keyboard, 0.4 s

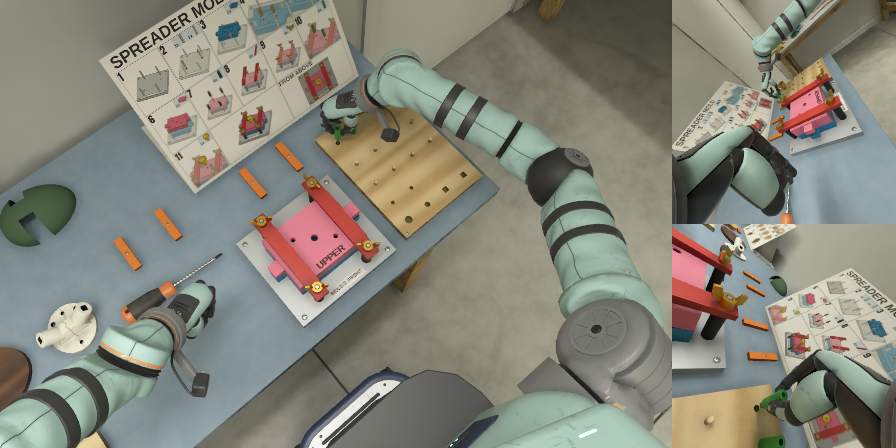R -1 907 519, -2 100 0, -98 -2 18, 2, tips 12 28 104, 13 49 105, 5 37 58. L -195 813 154, 0 100 0, -33 0 -95, 0, tips 18 -37 68, 15 -40 104, 5 -37 62. Base. Camera 959, 0 94 34, 100 0 0

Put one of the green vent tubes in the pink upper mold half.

R> a7 r65 s21 x2 thumb 0 1 0 L> a1 index 0 -1 0
